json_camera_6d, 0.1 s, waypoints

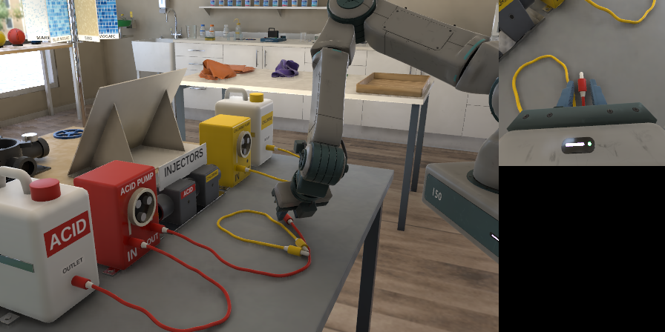R 89 106 1046, -20 49 85, 95 -10 29, 30. Base. Camera 472, 0 -94 -33
{"arm": {"position": [0.089, 0.106, 1.046], "rotation": [-0.227, -0.865, 0.447, 0.953, -0.103, 0.285], "gripper": 0.030}, "base": [0.000, 0.000, 0.000]}

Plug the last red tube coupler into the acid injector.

{"arm": {"position": [0.090, 0.108, 1.051], "rotation": [-0.227, -0.865, 0.447, 0.953, -0.101, 0.287], "gripper": 0.030}, "base": [0.000, 0.000, 0.000]}
